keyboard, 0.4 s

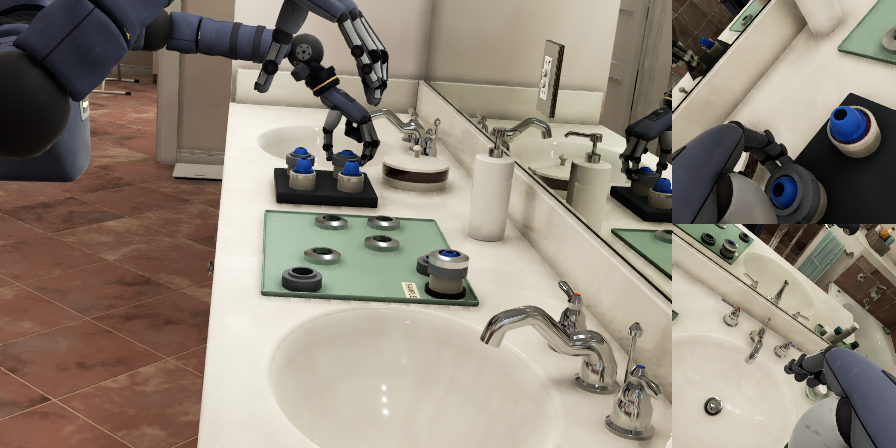R -7 162 1024, 0 100 0, 100 0 -1, 96, tips 15 -12 123, 21 106 124, 4 106 125, -13 107 122, -28 104 102. L 55 431 1869, 0 100 0, -97 0 23, 50, tips 15 -14 124, 24 -79 125, 6 -79 125, -10 -40 58, -21 -40 53. Base. Camera 497, 2 29 96, 100 -8 0

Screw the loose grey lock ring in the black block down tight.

L> e37 x15 ring -1 -1 -1
